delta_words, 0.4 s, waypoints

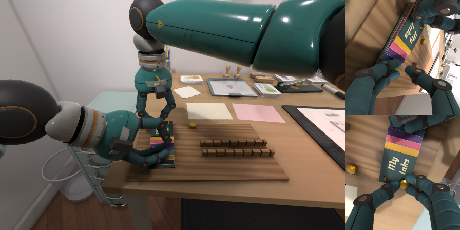R -44 241 326, 0 100 0, -94 0 -33, 7, tips 0 -12 145, 12 12 146, -12 12 146. L -22 242 229, 65 65 40, 49 -76 43, 8, tips 0 13 145, 12 -12 147, -12 -12 147. Base. Head -1 35. Camera 286, 0 57 82, 100 0 0

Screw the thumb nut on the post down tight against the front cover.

R near 2 cw 41 open 5t500497500i500503500m500503500 L down 2 tipaway 0 open 3t500500500i500493502m500499500 B500500500
